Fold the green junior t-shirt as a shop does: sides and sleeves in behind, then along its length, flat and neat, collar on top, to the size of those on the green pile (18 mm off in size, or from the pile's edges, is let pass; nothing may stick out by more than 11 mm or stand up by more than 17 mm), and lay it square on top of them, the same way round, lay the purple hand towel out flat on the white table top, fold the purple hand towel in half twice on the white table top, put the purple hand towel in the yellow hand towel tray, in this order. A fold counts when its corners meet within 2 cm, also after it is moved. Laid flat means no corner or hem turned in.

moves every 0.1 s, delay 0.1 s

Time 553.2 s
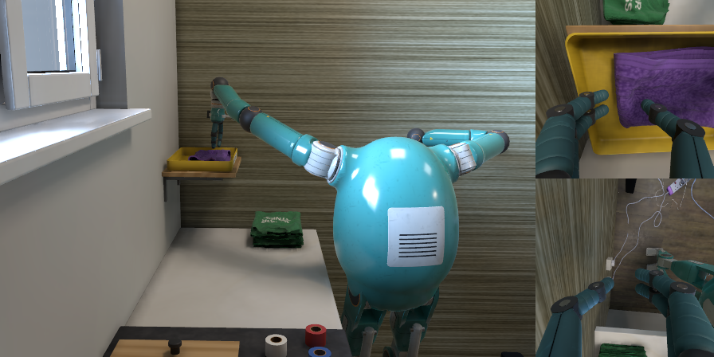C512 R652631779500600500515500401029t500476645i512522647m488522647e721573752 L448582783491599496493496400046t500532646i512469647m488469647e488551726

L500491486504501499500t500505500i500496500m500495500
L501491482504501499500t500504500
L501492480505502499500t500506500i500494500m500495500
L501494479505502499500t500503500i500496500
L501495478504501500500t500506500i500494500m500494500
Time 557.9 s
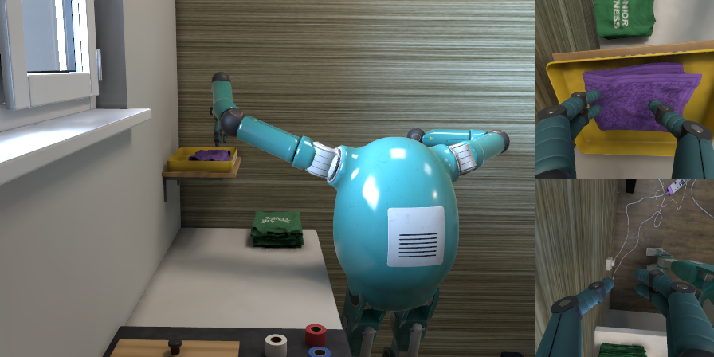C512 R652631779500600500515500401029t500476645i512522647m488522647e721573752 L455577768496600506487505401066t500542646i512459647m488459647e474551701

L505504515496499500500i500499500
L505505516496499501500e510496521
L505507516496499501500e510496521
L504507515496500500500e511497520
L503509512495500500500e511498519
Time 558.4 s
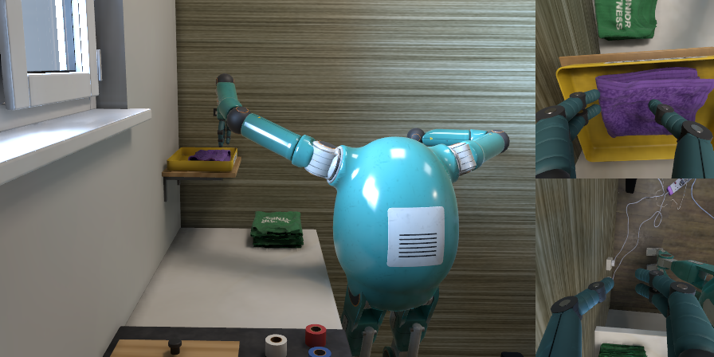C512 R652631779500600500515500401029t500476645i512522647m488522647e721573752 L457580776496600497489497401067t500542646i512458646m488459647e480550712

L503507509496499500500
L502509505497499500500
L500510502
L499506501
L499502500500500500500
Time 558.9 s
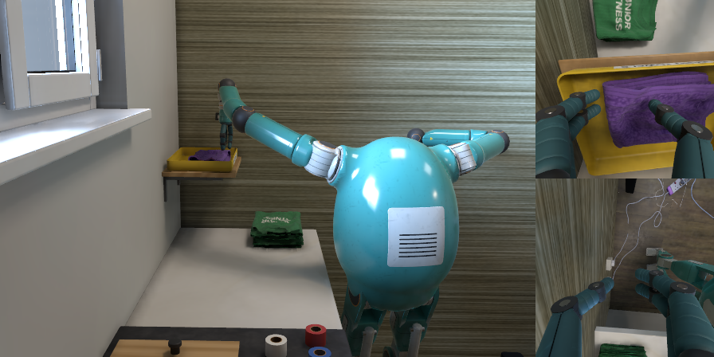C512 R652631779500600500515500401029t500476645i512522647m488522647e721572752 L458584779496600492490491401067t500542646i512458646m488459647e482551717

hold
hold
hold
L500502500
L500504500
L500506500499500500500
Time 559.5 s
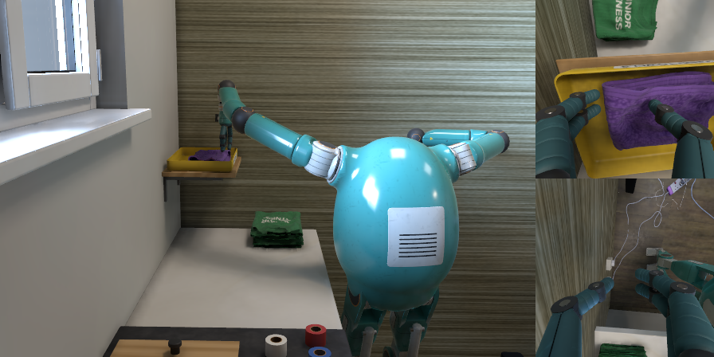C512 R652631779500600500515500401029t500476645i512522647m488522647e721572752 L458586779496600492490491401067t500542646i512458646m488459647e482551717

L501506500
L501506500
L500505500
L500506500
L500506500
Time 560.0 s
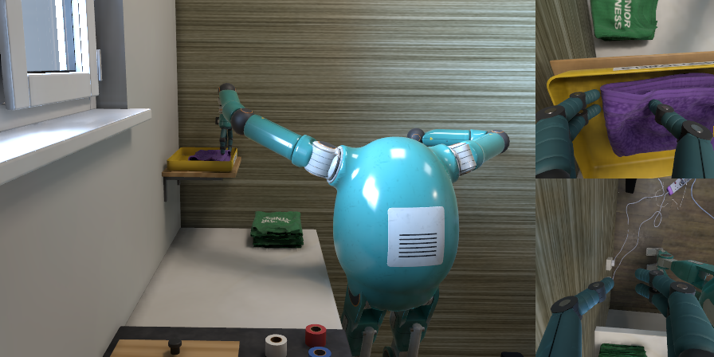C512 R652631779500600500515500401029t500476645i512522647m488522647e721572752 L458589779496599491490490401067t500542646i512458646m488459647e481552716

L500504500e499498497
L500503500
hold
hold
Lt500501499
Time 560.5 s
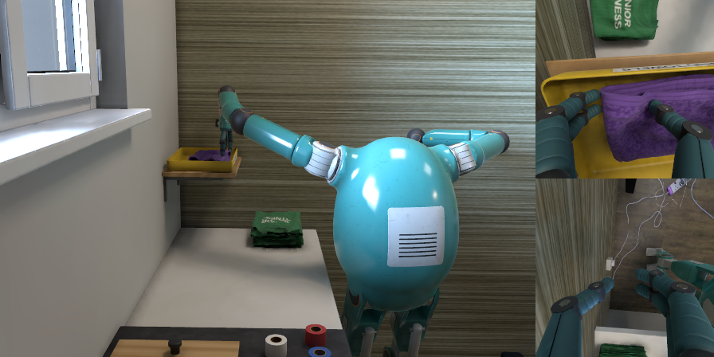C512 R652631779500600500515500401029t500476645i512522647m488522647e722573752 L458590779496599491490490401067t500542646i512458646m488459647e480552715

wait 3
L500500501t500498500i500502500m500502500
Lt500494500i500504500m500504500
L501500502t500499500i500501500m500501500
Lt500495500i500504500m500504500
L501499502
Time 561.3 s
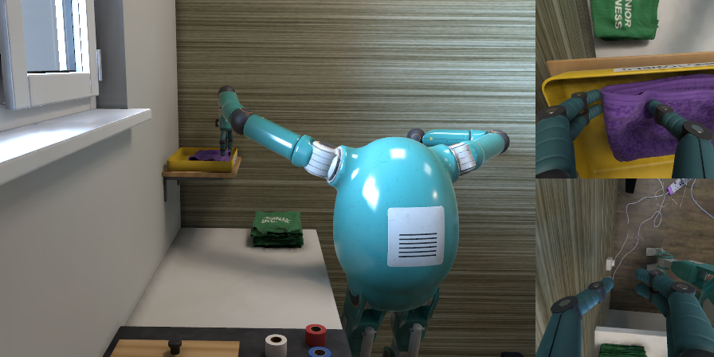C512 R652631779500600500515500401029t500476645i512522647m488522647e721573752 L458590780496599491490490401062t500540645i512461646m488461647e481552716

L500499502500499501500t500497500i500502500m500502500
L500500502t500494500i500505500m500505500
L501500502499500500500t500490499i500507499m500508499
L501500502i500507499
L500499502t500491499i500508499m500507499
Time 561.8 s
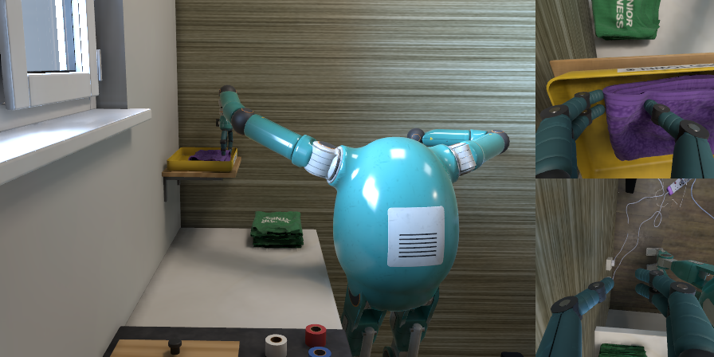C512 R652631779500600500515500401029t500476645i512522647m488522647e721573752 L459590781495599490490490401047t500532645i512467646m488468646e482552718

L500499502t500493499i500507499m500507499
L501500502t500494499i500506499
Li500504500m500504500
L500500501t500499501
Lt500501501i500501501
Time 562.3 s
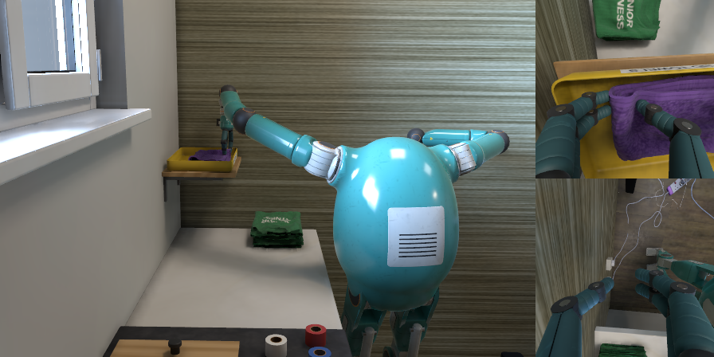C512 R652631779500600500515500401029t500476645i512522647m488522647e721573752 L459590782495599490490489401031t500523644i512475645m488475645e482552719

Li500500501
Lm500500501
hold
Lt500501501
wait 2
Lt500497500i500503500m500503500
L500499501t500493498i500505499m500505499
L500499503t500492497i500507498m500507498
L501499503t500492498i500507499m500507499
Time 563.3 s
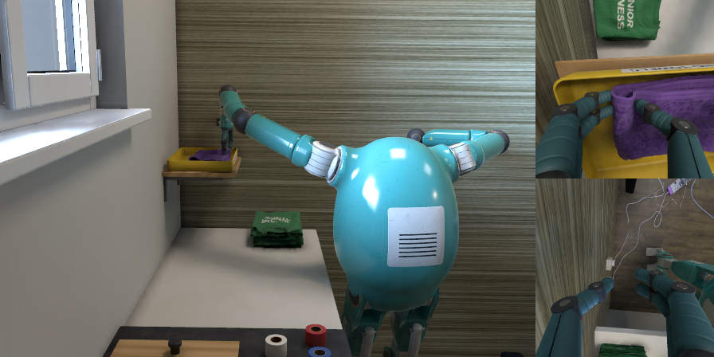C512 R652631779500600500515500401029t500476645i512522647m488522647e721573752 L459590782495599490490490401026t500521645i512478646m488478646e483552719

L500499503m500505499
L500498503t500496500
L501498503t500496499i500504499m500504499
L501499503t500496499m500504499
L500500502t500496499m500504499
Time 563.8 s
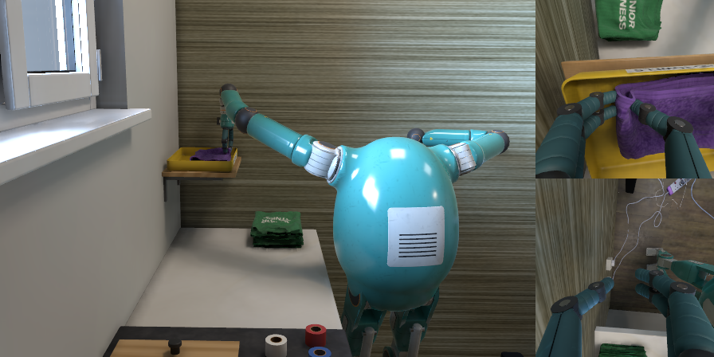C512 R652631779500600500515500401029t500476645i512522647m488522647e721573752 L459589784495599490490489401013t500515643i512485645m488484645e485552722

L500500501t500496499i500503500
Lm500503499
Lt500496499m500504499
Li500503499
hold
Lt500495499
hold
Li500503500
Lm500505499
L500500501i500504499
Lt500495498
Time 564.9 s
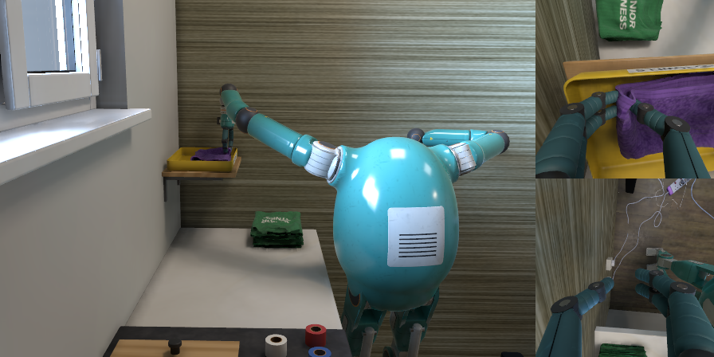C512 R652631779500600500515500401029t500476645i512522647m488522647e721573752 L459589784495599490490489401010t500513644i512486646m488486645e485552722

L500501502i500504499m500505499
L499501503i500504499
L499502503t500494498
L500501503i500504499
L500501503
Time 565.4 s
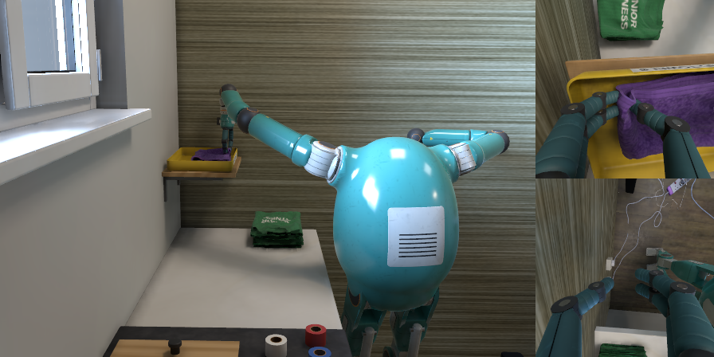C512 R652631779500600500515500401029t500476645i512522647m488522647e721573752 L459589785495599490490489401010t500513644i512487646m488486646e486552724

L500501503i500505499
L500501503501501500500m500505499
L500501503
Lm500506498
L500501501
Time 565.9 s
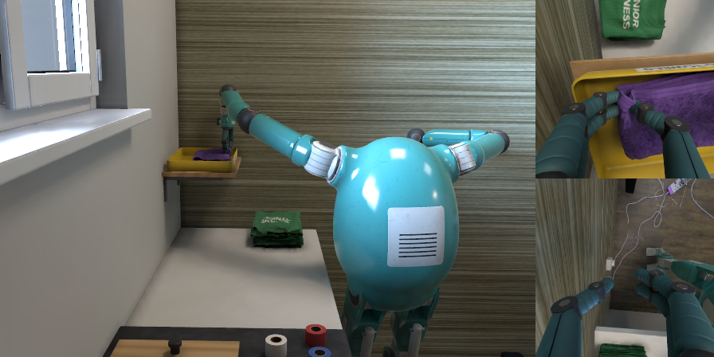C512 R652631779500600500515500401029t500476645i512522647m488522647e721573752 L459590787495599491489490401010t500513645i512487646m488486646e487552725

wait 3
L500500501t500495499i500503499m500504499
L500499502502500499500t500498500i500501500m500501500
L500499503503499499500t500504500i500496500m500496500
L500499503503499500500t500506500i500495500m500495500
L501499503502500500500t500509500i500492500m500493500
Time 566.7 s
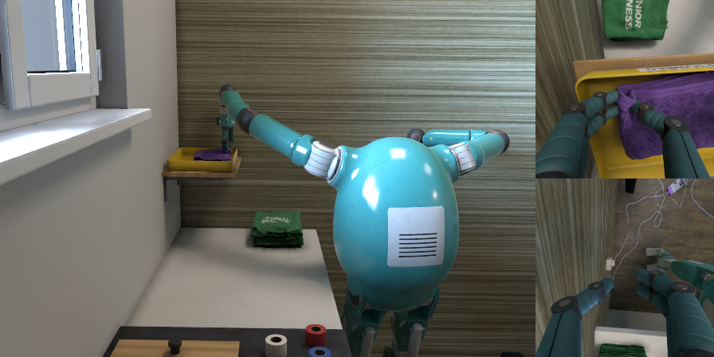C512 R652631779500600500515500401029t500476645i512522647m488522647e721573752 L459590788496600493490493401012t500514645i512486646m488485647e487552725

L501499502502500500500t500508500
L500499502503500500500t500508500i500495500m500495500
L500499502503500499500t500503500
L500499502
L500500501501500500500t500499500
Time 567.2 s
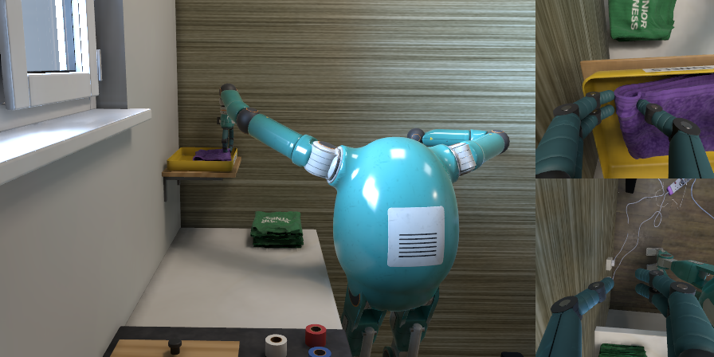C512 R652631779500600500515500401029t500476645i512522647m488522647e721573752 L459589789497600498490497401031t500525645i512478646m488478647e485552723

Lt500500501m500501500
Lt500497499i500503499m500503499
Lt500495499i500504499m500505499
hold
Lt500498500i500502500m500502500
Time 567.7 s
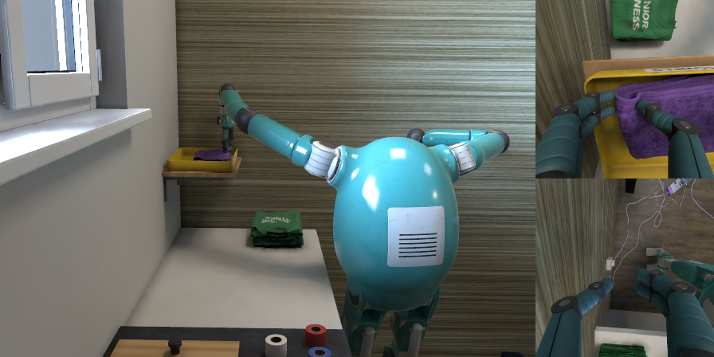C512 R652631779500600500515500401029t500476645i512522647m488522647e721573752 L459589789497600499490498401025t500522645i512480646m488480646e485552723

hold
hold
L500498500t500501501
L500496501
L500494500i500499501m500499501
L500492500500500501500t500502500i500496501m500496501
